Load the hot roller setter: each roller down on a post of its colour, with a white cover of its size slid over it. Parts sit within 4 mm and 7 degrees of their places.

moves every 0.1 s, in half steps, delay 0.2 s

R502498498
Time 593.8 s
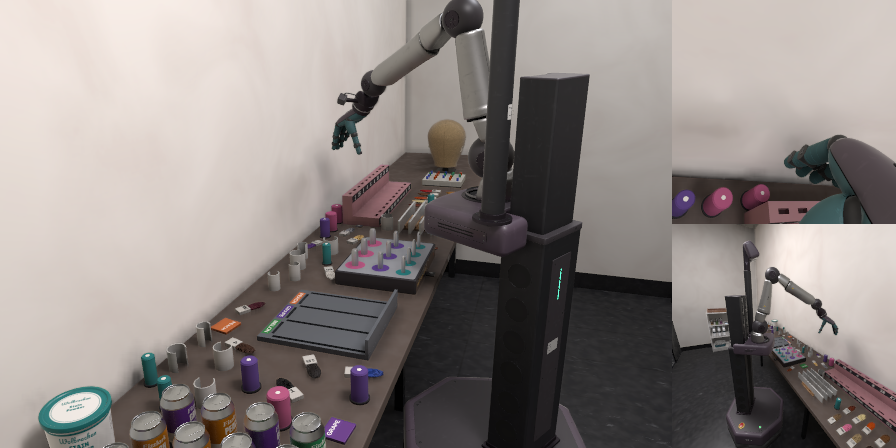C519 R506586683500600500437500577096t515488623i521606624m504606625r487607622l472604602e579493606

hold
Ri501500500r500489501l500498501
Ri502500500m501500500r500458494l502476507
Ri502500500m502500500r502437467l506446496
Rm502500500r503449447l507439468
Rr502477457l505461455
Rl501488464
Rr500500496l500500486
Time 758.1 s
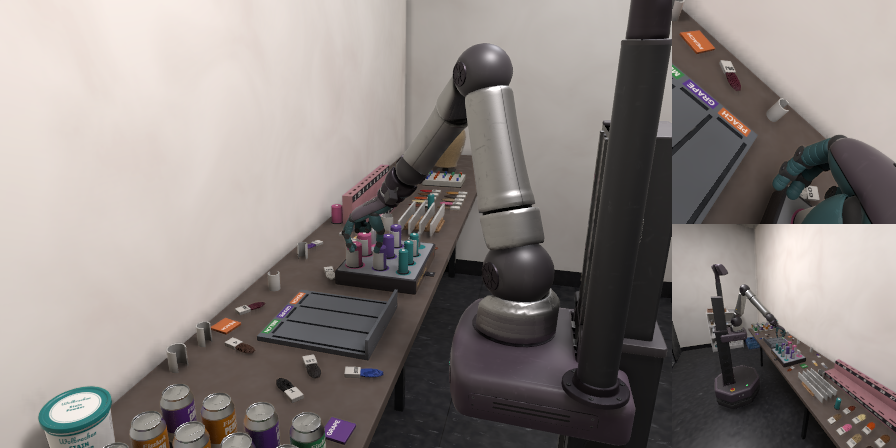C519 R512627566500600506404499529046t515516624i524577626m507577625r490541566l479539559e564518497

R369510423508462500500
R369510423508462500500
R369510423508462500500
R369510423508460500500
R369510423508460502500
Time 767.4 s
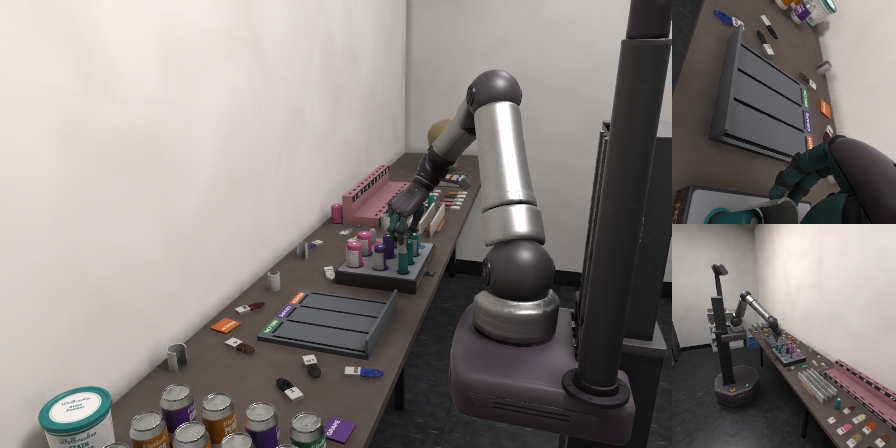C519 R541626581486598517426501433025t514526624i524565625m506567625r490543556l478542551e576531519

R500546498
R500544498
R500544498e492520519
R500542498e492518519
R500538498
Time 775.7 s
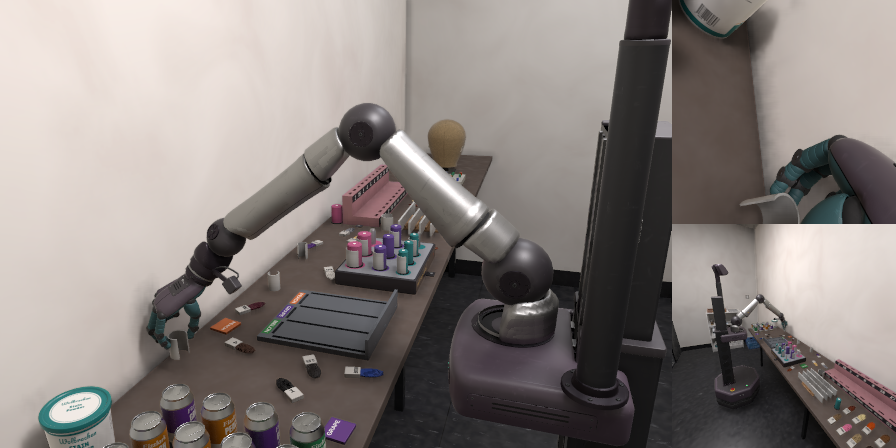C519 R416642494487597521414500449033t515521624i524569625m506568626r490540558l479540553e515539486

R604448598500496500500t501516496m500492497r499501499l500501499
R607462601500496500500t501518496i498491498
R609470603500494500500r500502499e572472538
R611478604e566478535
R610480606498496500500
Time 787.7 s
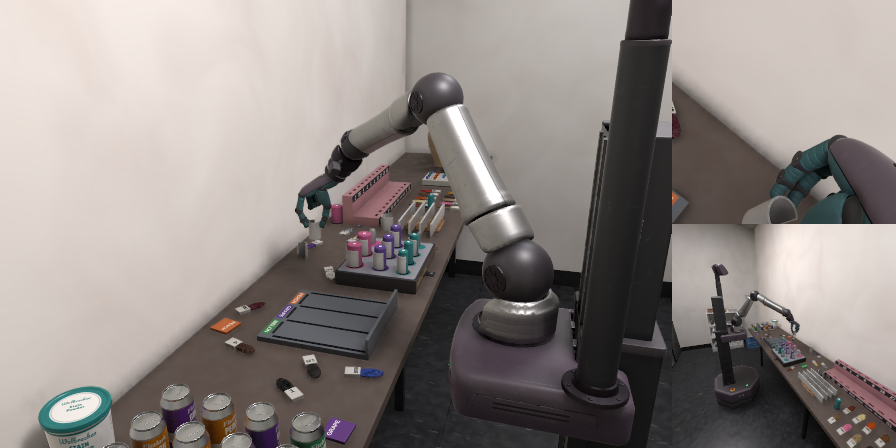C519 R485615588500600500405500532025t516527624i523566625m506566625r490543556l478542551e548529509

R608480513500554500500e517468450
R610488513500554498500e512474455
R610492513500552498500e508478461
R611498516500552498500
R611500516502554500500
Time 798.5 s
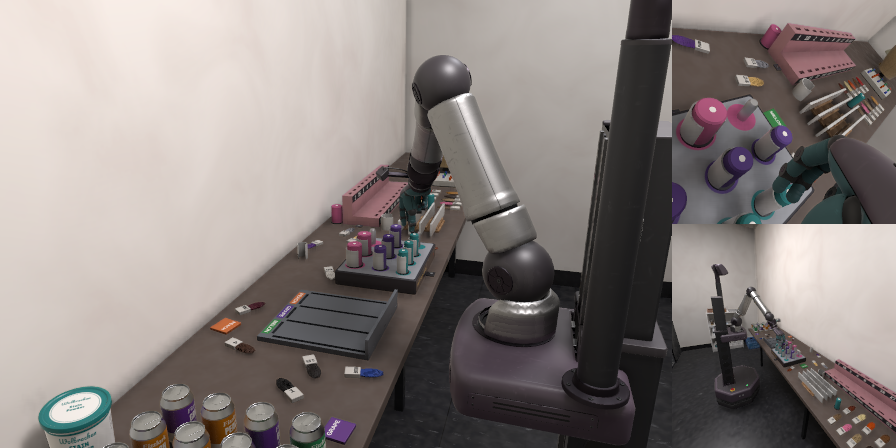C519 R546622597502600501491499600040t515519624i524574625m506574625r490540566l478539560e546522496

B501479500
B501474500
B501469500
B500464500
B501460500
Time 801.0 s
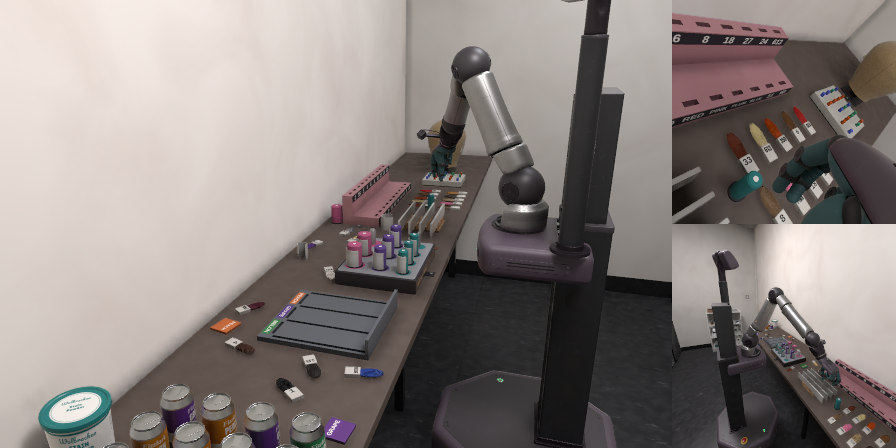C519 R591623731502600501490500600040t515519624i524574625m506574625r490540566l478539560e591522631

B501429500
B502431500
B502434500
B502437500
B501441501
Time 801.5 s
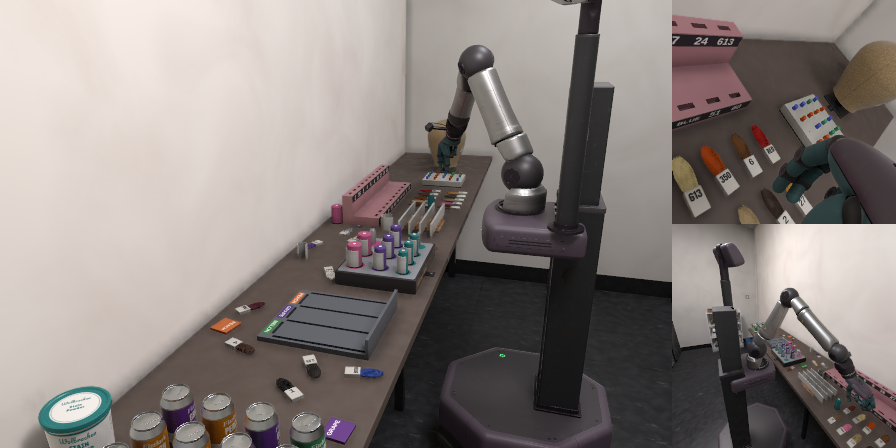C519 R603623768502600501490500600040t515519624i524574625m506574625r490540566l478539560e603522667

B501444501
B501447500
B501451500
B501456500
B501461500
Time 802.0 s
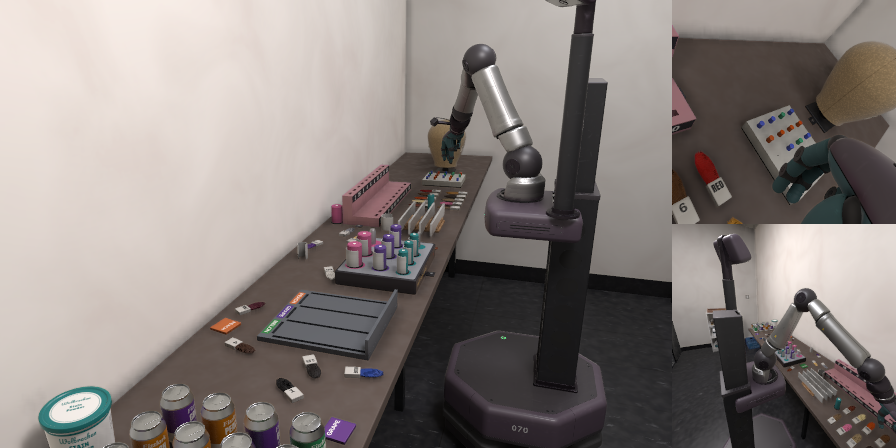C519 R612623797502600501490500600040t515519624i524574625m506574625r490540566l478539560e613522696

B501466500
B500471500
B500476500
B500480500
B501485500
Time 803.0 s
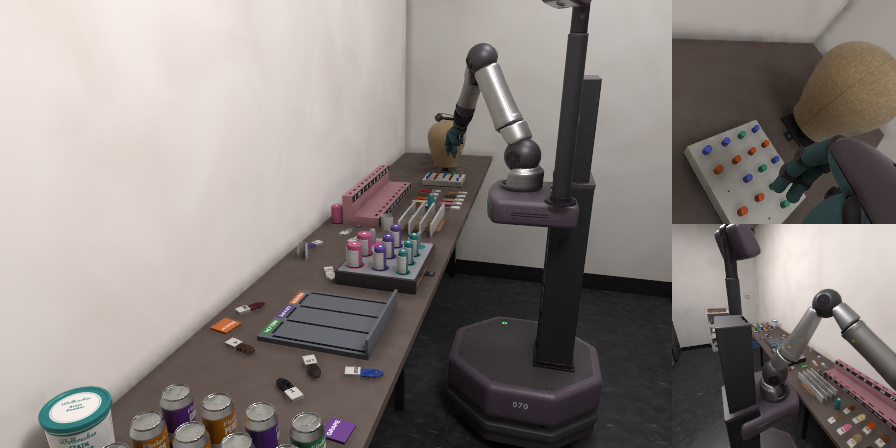C519 R621623822502600501490500600040t515519624i524574625m506574625r490540566l478539560e621522721

hold
R495500487500492500500
R488500471500484500500
R480502451500472500500
R475504435500462500500
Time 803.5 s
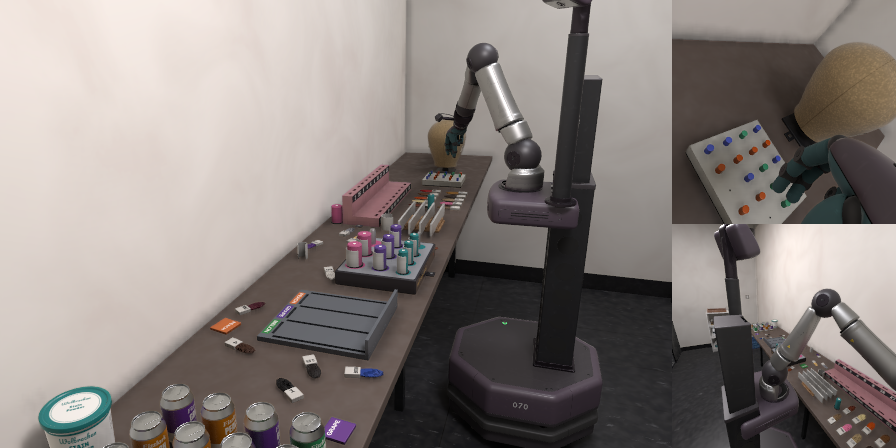C519 R620623821502600501488500599040t515519624i524574625m506574625r490540566l478539560e621522721

R469504426500454502500
R464504421500450502500
R463504416500448502500
R461504416500448502500
R461504414500446502500
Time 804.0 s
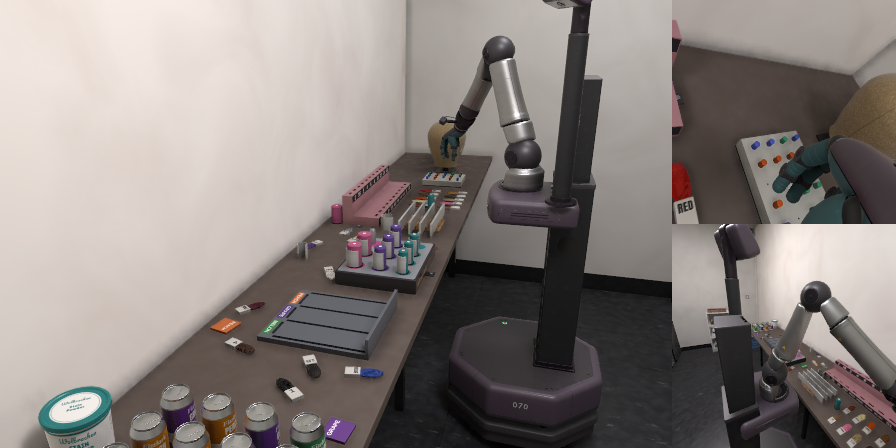C519 R615624808501600501463500593040t515519624i524574625m506574625r490540566l478539560e633517716

R461504414500446502500
R461504414500446500500
R461504416500448500500
R461506416500448500500
R461506414500448502500
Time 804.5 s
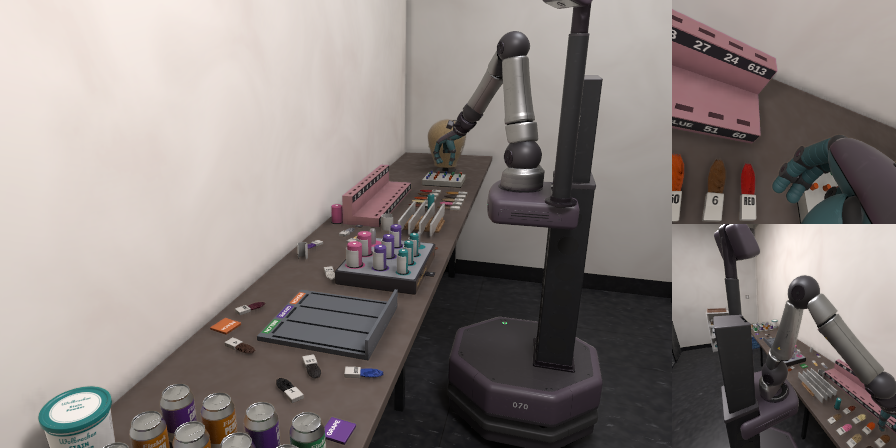C519 R607625792501600501433500574040t515519624i524574625m506574625r490540566l478539560e643514711

R461506414500446502500
R461506414500446502500
R461506416498446500500
R461506416498448500500
R463506416498448500500
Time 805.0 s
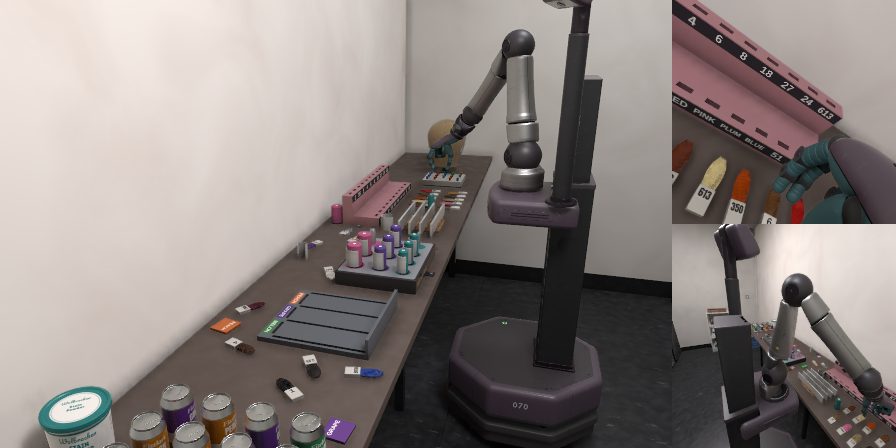C519 R599626775500600501411499546040t515519624i524574625m506574625r490540566l478539560e646513707

R463506414500448500500
R463508416500448502500
R463512416498448502500
R465518423498450502500
R471524434498456500500
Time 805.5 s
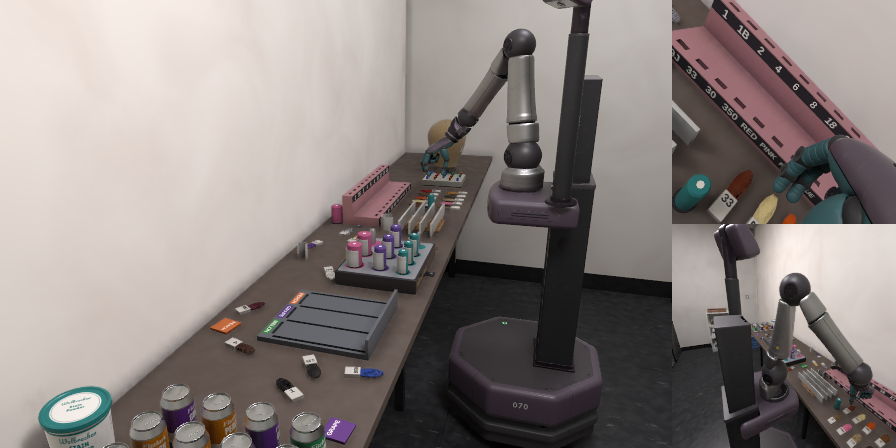C519 R592627759500600501401500512040t515519624i524574625m506574625r490540566l478539560e646512704

R479528453500464500500
R488528471500474500500
R495520487500484500500
hold
hold
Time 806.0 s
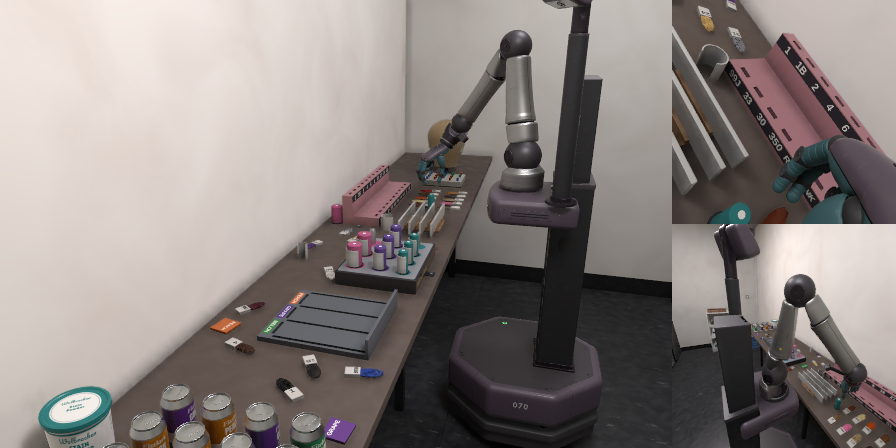C519 R587632748500600500401500486040t515519624i524574625m506574625r490540566l478539560e644513708

R500500498
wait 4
R500500500
hold
hold
R498518489
R496536479
R497556477
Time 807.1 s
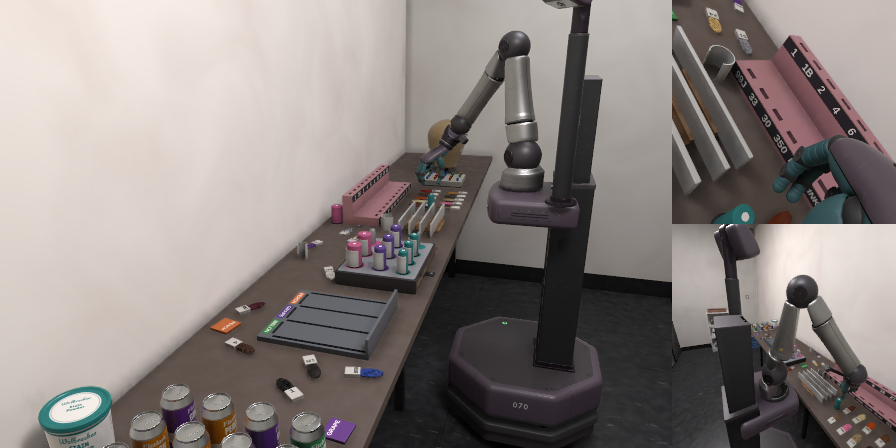C519 R587633748500600500401500484040t515519624i524574625m506574625r490540566l478539560e644513710

R497562483500498500500t500505500i500496500m501496500
R500560492
R501552496t500505500i500496500m500496500
R502534498t500504500i500496500m500496500
Rt500504500m500496500
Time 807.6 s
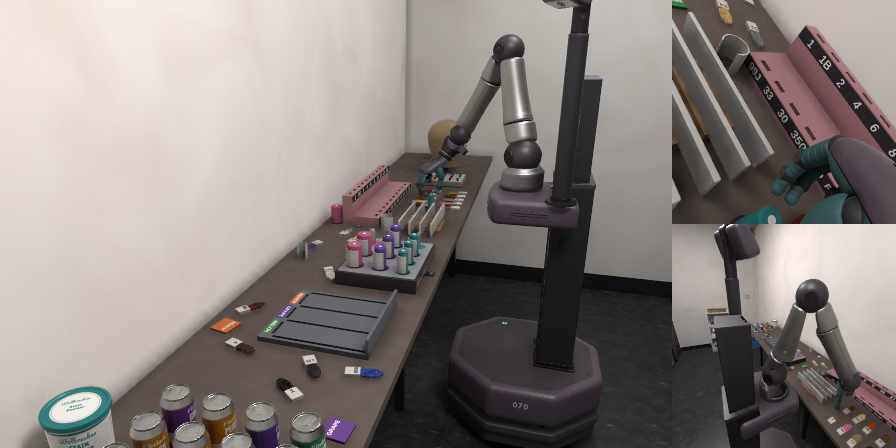C519 R586643745500600500401500483033t515523624i524571625m507571625r490540566l478539560e642516718

Rt500504500i500496500m500496500
Rt500504500i500496500m500496500
Rt500504500i500496500m500496500
R500500500t500504500i500496500m500496500
Rt500501500i500501500m500501500
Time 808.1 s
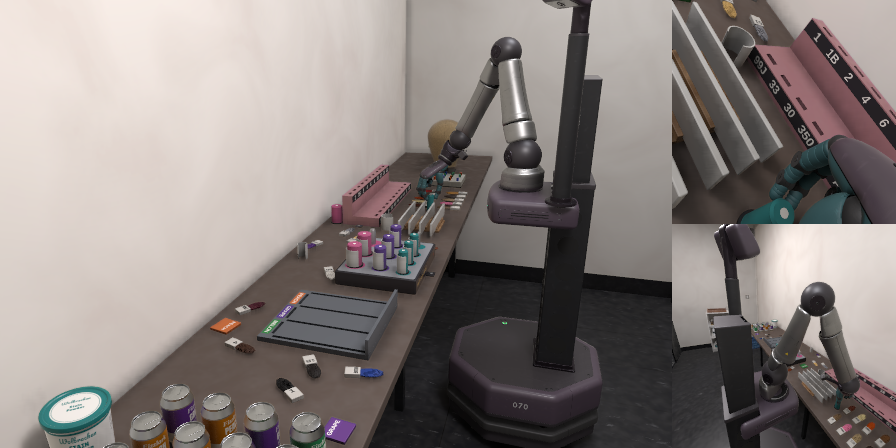C519 R586647745500600500401500483022t515528624i524565625m506565625r490540566l478539560e641518722

Rt500506498i500499499m500499499l500500499
Rt501511497i499496499m500496499r500500497l501500497
Rt501514496i499493499m499493498
R500496498i499493498r500500497
R502478498t501513496i499492498m500493497r500500497l501500497
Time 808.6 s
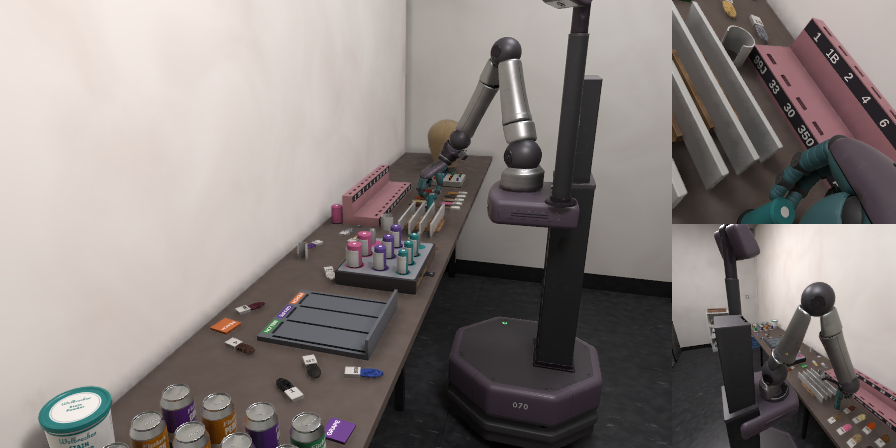C519 R586647745500600500401500483019t515531624i524565625m506564625r490540564l479539558e641518723

R501454496500496500500
R494424489500486500500i499493498r500500497
R487400475500476500500r500500497l500500498
R474394449498468500500
R463398425498464500500
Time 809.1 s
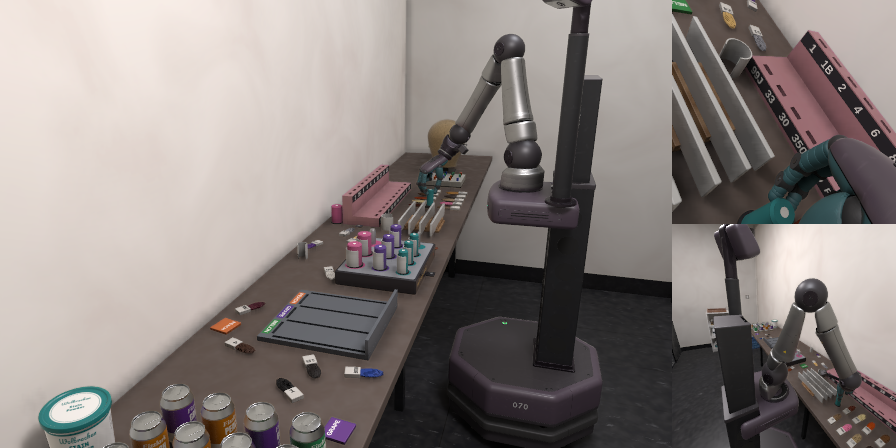C519 R585640744500600500402500479018t515531624i524564625m507563625r490540560l479539554e642516717

R451416404498460500500r500501498l500501498
R444434390500460500500
R438454380500460500500
R435466374500460500500r499502499l500501499
R436478370500460500500
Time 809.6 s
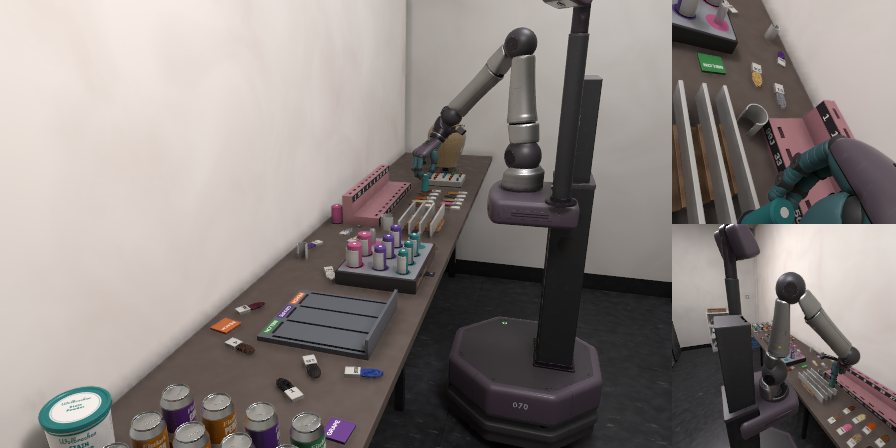C519 R577622728500600500410500456018t515531624i524564625m507563625r491540557l479540552e645511699

R440484369498460500500
R445486365498460502500
R452488363498460502500
R460488361500460502500
R467488358500460500500
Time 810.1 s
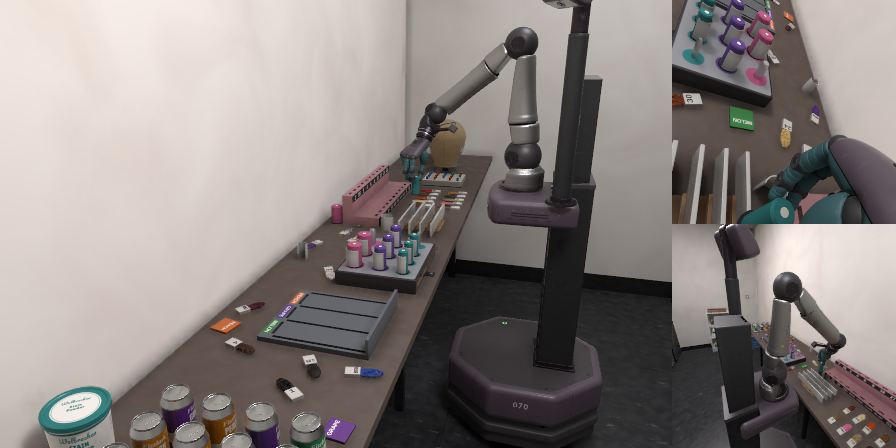C519 R565618703500600500425500434018t515531624i524564625m507563625r490542556l478541551e645511696

R473488357500460500500
R478488356498460500500
R482488355498460502500
R486488354498460502500
R490488355500462502500
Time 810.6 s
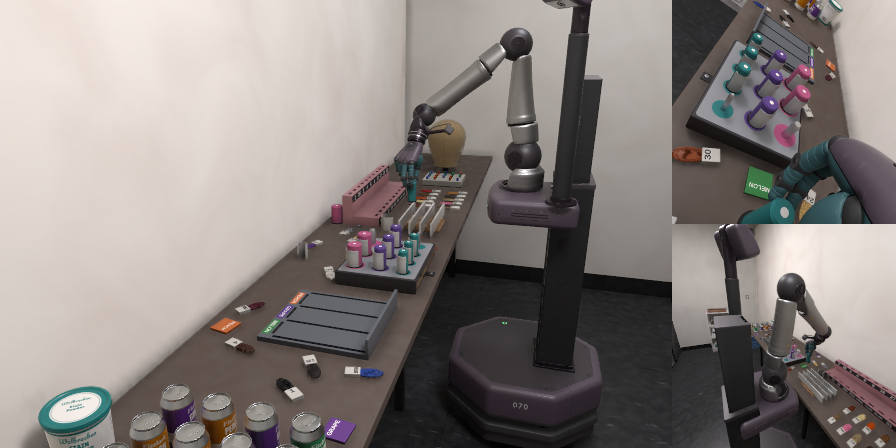C519 R559616675501600500446501416018t515531624i524564625m507563625r490542556l478541551e641511696

R495488354500462500500
R497488354500460500500
R498492356498460500500
R500502367498464502500
R502514384498468502500
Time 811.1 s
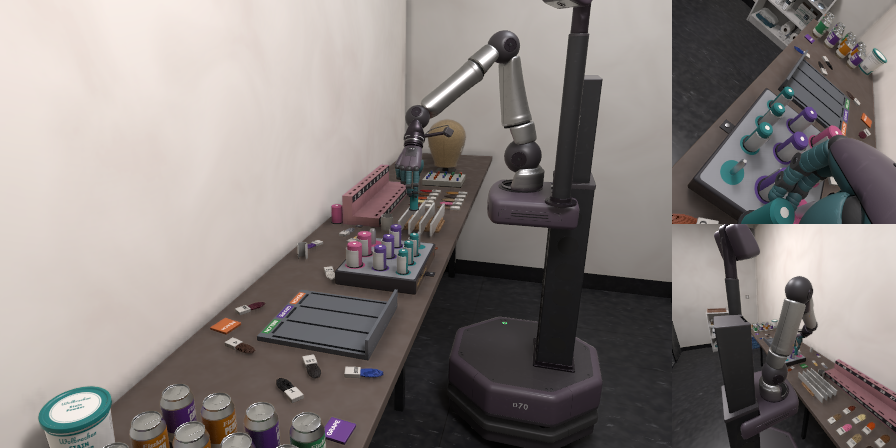C519 R557614647500600501470501405018t515531624i524564625m507563625r490542556l478541551e632513698

R502524415500474502500
R504530446500480500500
R502524474
hold
R502504498
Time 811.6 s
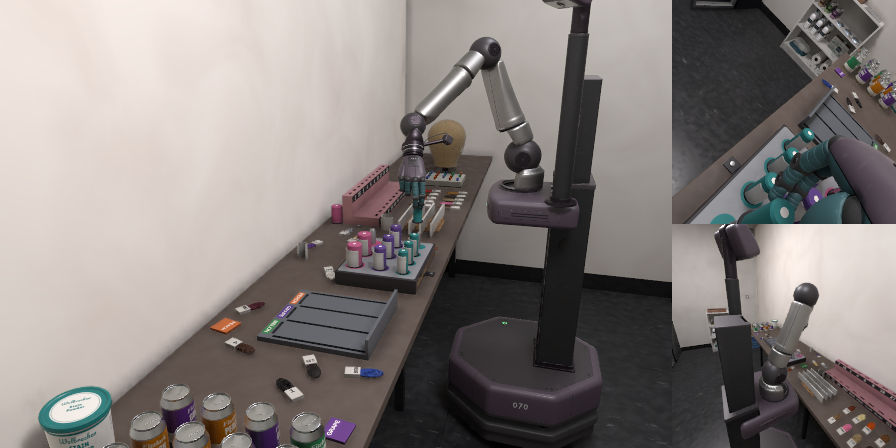C519 R557618628500600500489500401018t515531624i524564625m507563625r490542556l478541551e617517698

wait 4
R503498503
hold
hold
hold
R504514501498500500500
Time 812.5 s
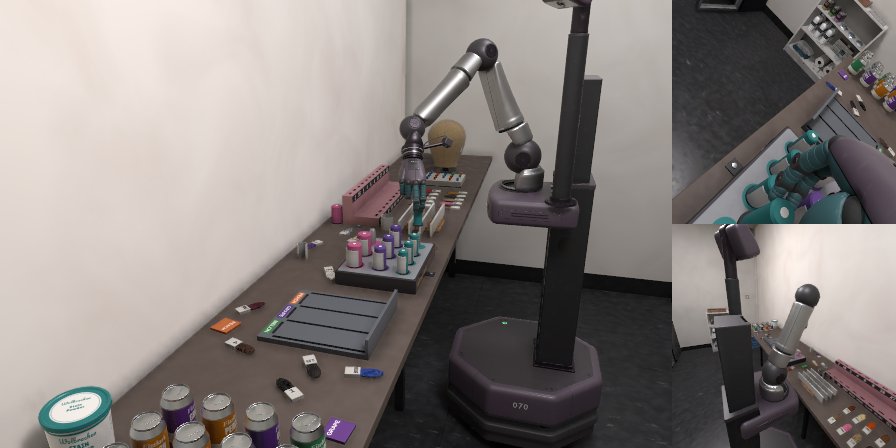C519 R557619627500600500490500400018t515531624i524564625m507563625r490542556l478541551e615518698

R506530499
R506542499
R504546499498500500500
R504546501t502513497i499493498r500501499l500501500
R502544500
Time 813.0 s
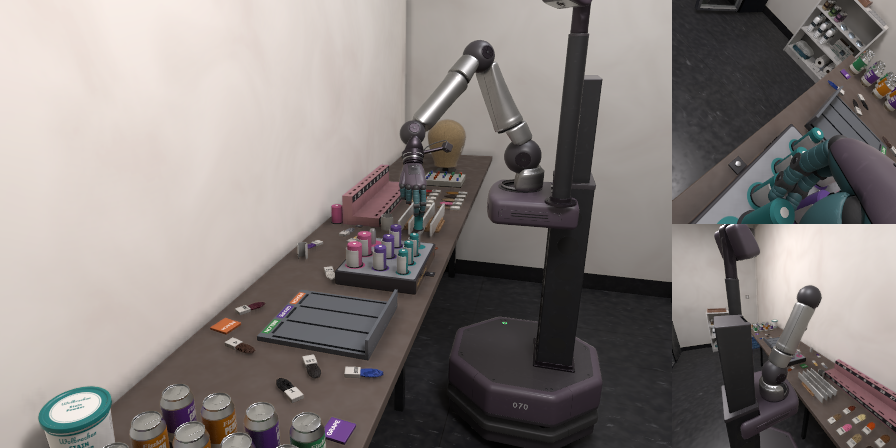C519 R557624627501600499490499400018t515531624i524564625m507563625r490542556l478541551e613519698

R502544500
R502544500
R502542500
R504536501
R504524501
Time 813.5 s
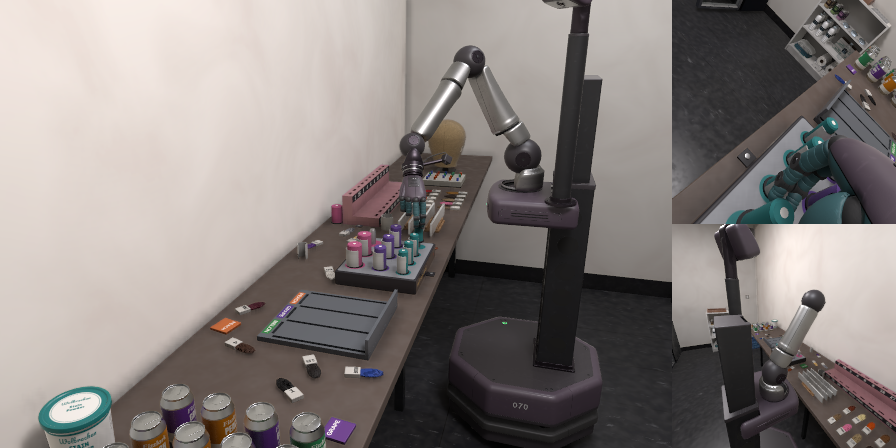C519 R557633627501600499490499400018t516530625i524564625m507563625r490543556l478542551e606523700

hold
R502504502
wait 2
R500498500t501510497i499495498m499495498
R500496500t500503499i500498499m500498499
Rt500499500i500501500m500501500
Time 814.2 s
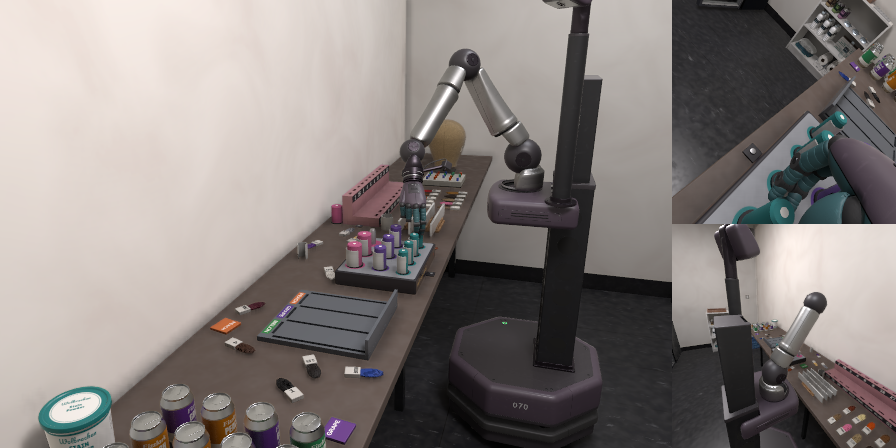C519 R557636627501600499490499400018t516531624i524564625m507563625r490543556l478542551e602526701

R500492500t500497500i500503500m501504500
R500474500t500496500i500505500m500505500
R499450504t499492499i500508500m500507500r500499504l501498503
R487428524500502502500t500494500i500505501l500499503
R471416549501504504500t500495500i500504501m500505501r500498507l501498506
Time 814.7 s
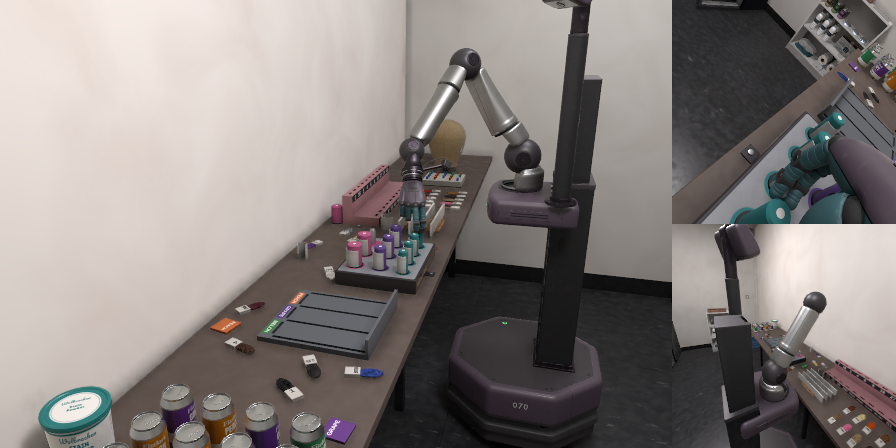C519 R557635627501600499490499401026t516526625i524568625m507567625r490543556l478542551e603525700

R450420581501508504500t500489500i500510500m500511500r500500504l500499504
R437434605501508504500m500510500r500500504
R427450619501510504500t500493500r500500502l500500502
R422462626501510504500r500500502
R419470630501510504500l501500502
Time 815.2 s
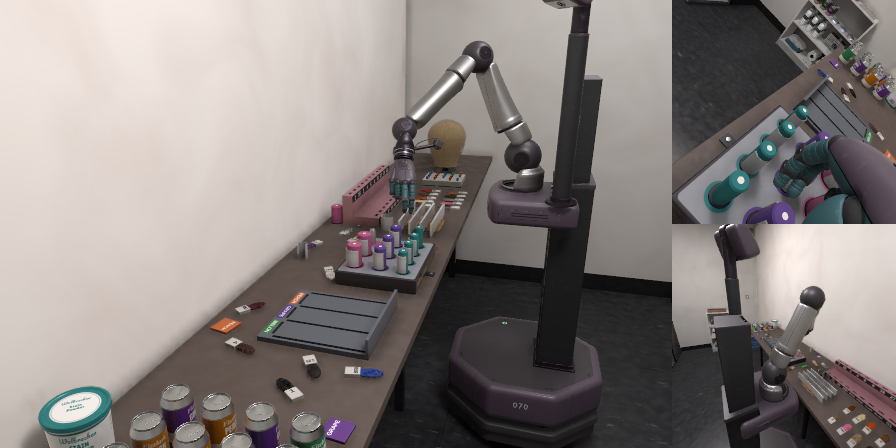C519 R549621639498600499487499401053t515513624i524580625m507580625r490541563l478540557e613520702

R419476632501508504500r500500501
R419482632503508505500r500499501e480520535
R419488632503508507500e474524533
R419496632503510507500
R419504632503510507500
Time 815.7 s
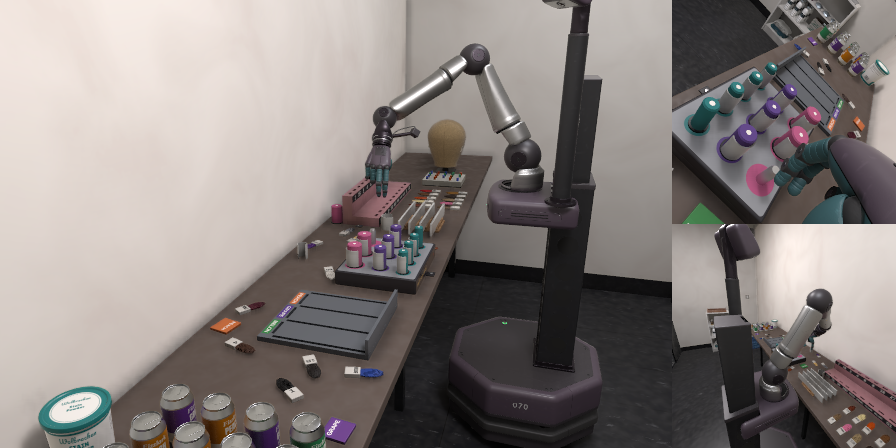C519 R532615663496600500480499402055t515512624i524582625m507581625r490541566l479540559e612522710

R420512632501510504500
R421520630501510504500
R421530630503510505500
R422538626503510505500
R422548624503510507500
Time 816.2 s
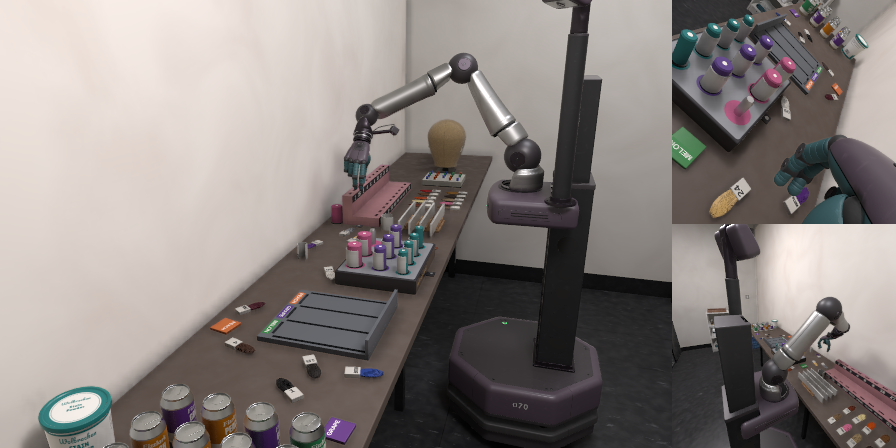C519 R516617689492600501474499403055t515512624i524582625m507581625r490540566l479540559e605529718

R425558619503510507500
R434568607503508507500
R446574589503508505500
R462570561
R478558536502504502500
